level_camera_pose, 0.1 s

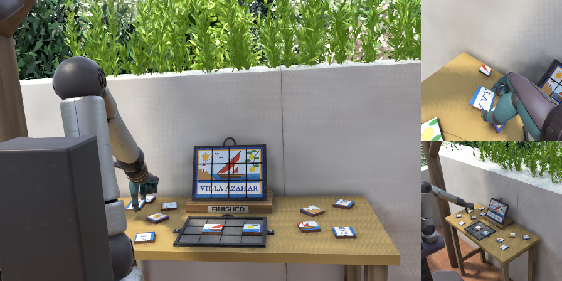R -253 443 1240, -11 98 18, 19 -15 97, 32, tips 15 13 124, 15 76 125, 6 45 63, -10 42 56, -22 42 51. Base. Camera 500, -1 20 98, 100 6 0
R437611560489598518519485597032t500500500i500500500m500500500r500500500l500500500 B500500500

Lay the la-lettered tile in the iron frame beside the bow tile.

R439610558491598519512482598017t501523496i503479495
